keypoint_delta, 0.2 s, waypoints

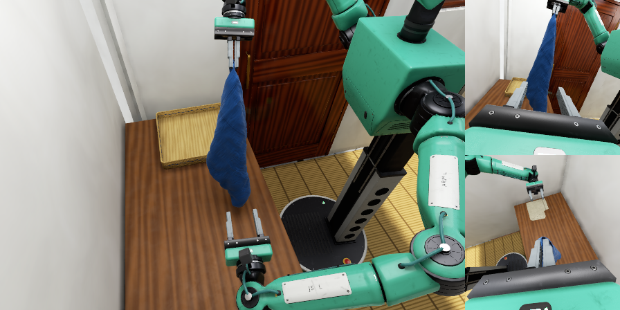R 6 418 725, 0 73 -68, -100 -7 -7, 4. L 30 656 367, -12 0 99, 99 0 12, 60. Base. Camera 1944, 1 75 67, 100 -1 0

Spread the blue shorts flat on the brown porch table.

R500501500496498499505498500 L501499500500502499500504499
